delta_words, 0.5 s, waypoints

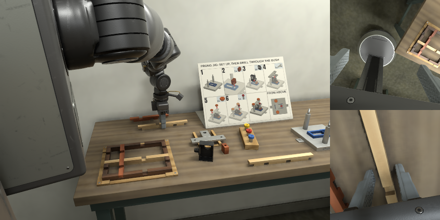R -35 509 980, 0 100 0, 16 0 -99, 34. L -464 46 662, 0 100 0, 93 0 37, 110. Base. Camera 525, -2 41 91, 100 5 0

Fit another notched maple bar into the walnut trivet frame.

R up 6 close 34 L right 0 B500500500
